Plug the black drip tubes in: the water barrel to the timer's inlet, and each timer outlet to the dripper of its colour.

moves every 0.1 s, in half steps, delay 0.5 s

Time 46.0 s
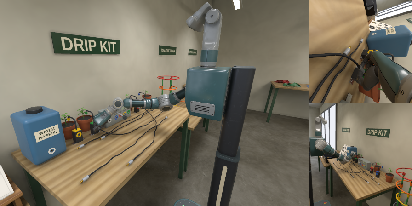C518 R406618468451582529450501413002t518535606i518558607m507545562r490543555l478542551e520581492

hold
hold
R497498505501500502500
hold
hold
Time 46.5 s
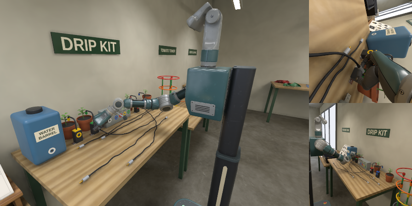C518 R406618468448580531450501413002t519535606i518558607m507545562r490543555l478542551e521582493

Rt500520490
hold
hold
R497498505503500503500t502525485i506478483m500500501
R495498505507500509500t503526483i506477481
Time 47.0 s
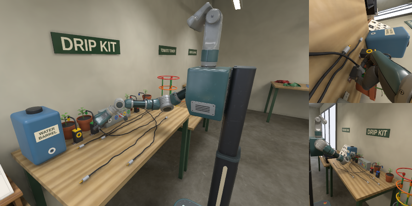C518 R406617468446578532450500413002t520534606i519557606m507545562r490543555l478542551e521582493

R494498508508500512500
R495498505508500512500i506477482
R500498500t502521485i504482488
R500498500i504482487
Rt502522484i505481486m500499501
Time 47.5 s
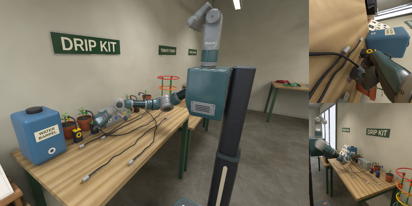C518 R405617469445577533450501413002t519535606i519557606m507545563r490543555l478542551e522583493

Rt502523482i505480484
Rt502524481i505479483
R498498501
R495498504i506478482
R493496506t503525480
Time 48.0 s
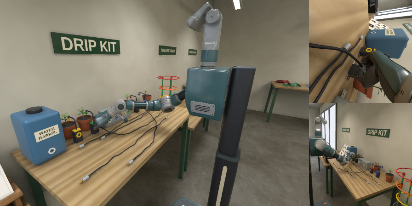C518 R404617470440571536450501413000t520542605i520551605m507546562r490543555l478542551e523584494

hold
R498498501i506477481
Rt503525480i506478482
Rt502523482i505479483r499500501
Rt502521485i505482486m500499502
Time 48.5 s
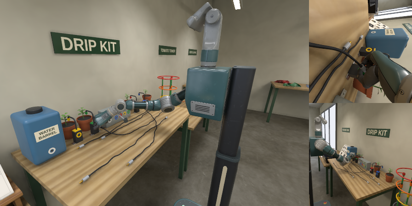C518 R404617471440571536450501413000t520542605i520550606m507546562r490543555l478542551e522583494

Rt502521484r500499501l501500501
Rt502522484i505481485
R502500499t502524482i505480483
R498500501t503524481i505479482
Rt503523482i505479483
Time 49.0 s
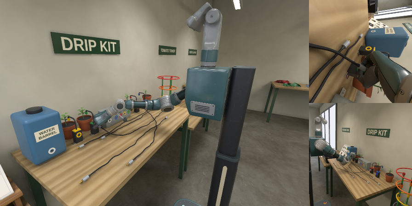C518 R403617471440571536450501413000t520542606i519550607m507545562r490543556l478542551e522583494

hold
R500498500
Ri505480483
hold
R503500497
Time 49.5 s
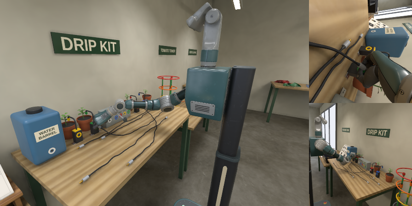C518 R403617472440572536450501413000t519542606i519550607m507544564r490542557l478542552e522583493

R506500492i505479483
R511502489496500495500
R513506486492500488500i505480483
R513508486488500480500
R512510484487500477500t502522483i504481484
R513508486488500480500t502519486i504483487m500501499r500501499l500500499
R513504488t501516489i503486490m500501498r500501498
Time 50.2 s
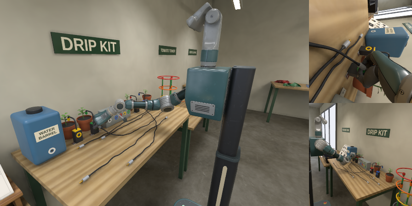C518 R404617471441573535450501413000t519542606i519550607m507544564r490542557l478542552e522583493

R516500489t500512492i502489493
R518500489
R514500490t501516489i503486490m500500501r499500500
Rt502519487i504484488
Rt502521484i504482485
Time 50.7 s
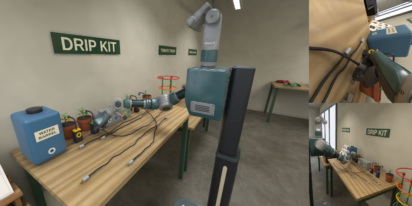C518 R407620468452584528450500413000t519542606i519550607m507545563r490543556l478542551e520581492

Rt503523483i505480484
Rt504525480i506478481
Rt503523482i505480483m500500499
Rt502517486i504485487m500501497r500501498l500501498
Rt501513489i503488490
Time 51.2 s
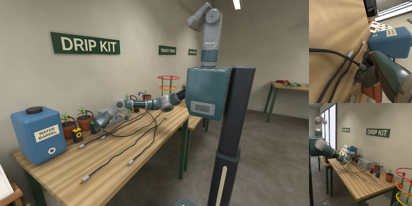C518 R409620466452583528450500413000t518542606i519550607m507545563r489543555l478542551e521583493

Rt501510491i503491493m500501498r500501498
Rt500506495i502495496m500501498r500501498l500501499
Rt500501498i501500500m500501498l500501499
Rt499499499i500502501m500499501r500500501l500500501
Rt499498500i498502501m500498505r500499503l501498503
Rm500498506r500499505l502497504
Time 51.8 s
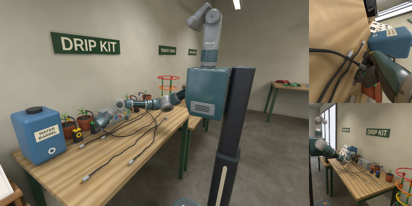C518 R409620466452583528450500413000t518542606i519551606m507546560r490544554l478543549e521583493

Rt501506496i501495496m500499506r500498505l502498504
Rt503517489i503485489l501499503
Rt505524481i505479480m500500501r500500501l500500501
Rt504522483i503480483m500500498r500500498l500500498
R503490497503500503500t504518487i504483487m500500499r500500498l500500499
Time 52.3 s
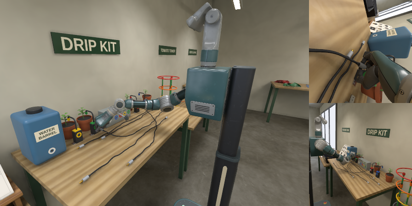C518 R409620466452583528450500413000t518539605i520553607m507545562r490543555l478542550e521583493

R505480496505500509500t502505497i501497496m500499503r500500502l500500502
R509466493508500514500t500488502i498512501m500499505r500499507l500499504
R510456493509500518500t500484503i498517501m499499509
R509456493512500520500t500484504i498516502m499500508r500499505l501498503
R507464494509500516500t500492501i499510500m499501507r500500502l501499503
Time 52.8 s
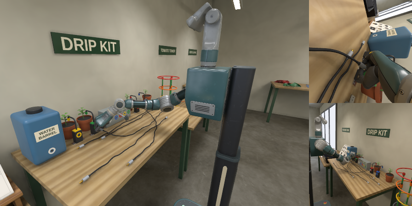C518 R409620466452583528450500413000t517542604i519552606m507544564r490542558l478541552e522583493

R505476495507500510500i499503500r500500502
R503484497504500507500t500500499i500498499m500500501r500500501
R501492498504500505500i500497500l500501501
R501494498
Rm500500499l500500501
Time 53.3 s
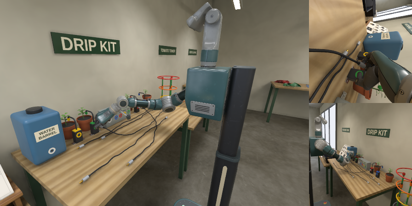C518 R411610465441574534450500413014t517527607i517569608m506543573r490540565l479539557e526585496

R501498498i500499500
hold
hold
R514496490500492500500
R525492487500482500500
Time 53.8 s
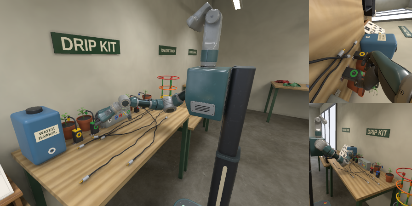C518 R411607465438570536450500413015t517526606i517569608m506543575r490540566l479539559e527586497

R535492492500472500500
R535492500500466500500
R533498514499464498500
R525500528499462498500
R517504545499462498500
R509506554500464500500
R506506550498468501500
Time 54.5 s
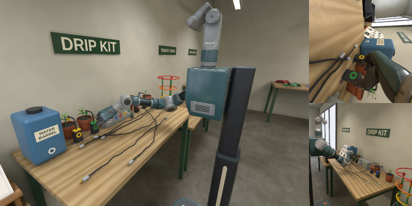C518 R416606463433569527463500407015t517526606i517568608m506543574r490540566l479539560e530584503

R503504541498474501500
R503502526500482500500
R502500516500488500500
hold
R501500502
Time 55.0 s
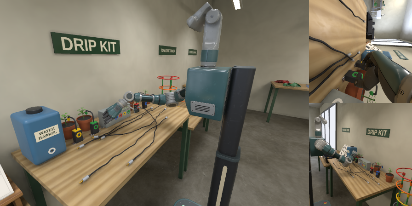C518 R420606473428569505494501400015t517526606i517568608m506543574r490540566l479539560e533579511

hold
hold
B500501500
B499509500
B497523500
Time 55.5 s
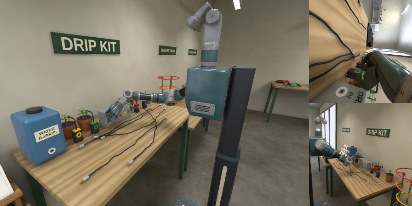C518 R421607478428569495506500400015t517526606i517568608m506543574r490540566l479539560e532578512

B495539501
R497498488502498499500 B494550501
B494553502
B495547501
R505500505 B497533501
B499515500
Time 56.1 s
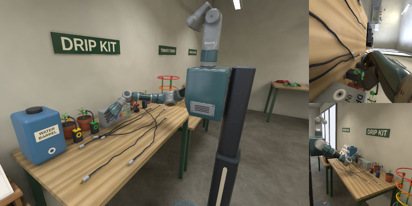C518 R418607472428569495506499400015t517526606i517568608m506543574r490540566l479539560e528578504

hold
hold
hold
hold
hold
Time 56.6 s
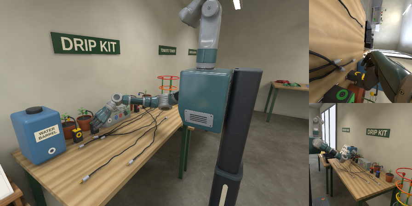C518 R408607450428570495507500400015t517526606i517568608m506543574r490540566l479539560e519578485

hold
hold
hold
R495500505
R489500511500502500500
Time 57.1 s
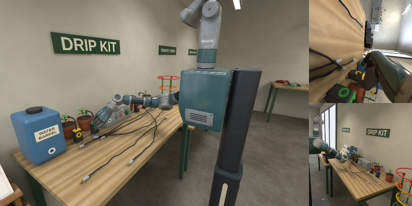C518 R409607452428569495507500400015t517526606i517568608m506543574r490540566l479539560e519578486

R489500511
R493500506
hold
R498498499
R499498498
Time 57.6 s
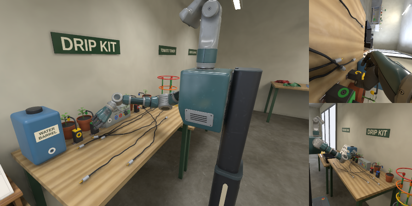C518 R408607454428569495507500400015t517526606i517568608m506543574r490540566l479539560e518577486

hold
hold
R488520495500502500500
R473542493500504500500
R462560490500506500500
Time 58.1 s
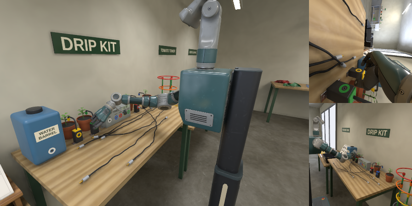C518 R406607455428569495507500400015t517526606i517568608m506543574r490540566l479539560e517577485

R462562492
R475556492500504500500
R488544495
R494536500502502501500t499498501
R498530501t498497501
R501522502t498496501
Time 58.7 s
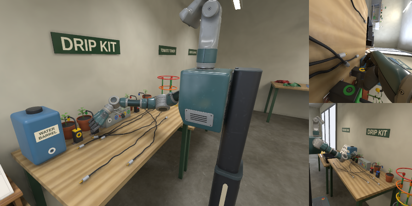C518 R400616454428569497504499400015t517526606i517568608m506543574r490540566l479539560e511578477

R501514504
R501508504t500495501
Ri500501500
Rt500495501
Rt501494501
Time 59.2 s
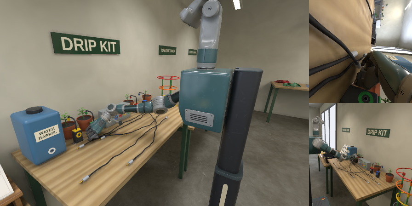C518 R397626453428569498502500400012t517528606i517568608m506543574r490540566l479539560e509579472

hold
hold
Rt501494502
Rt501493502
R510504506
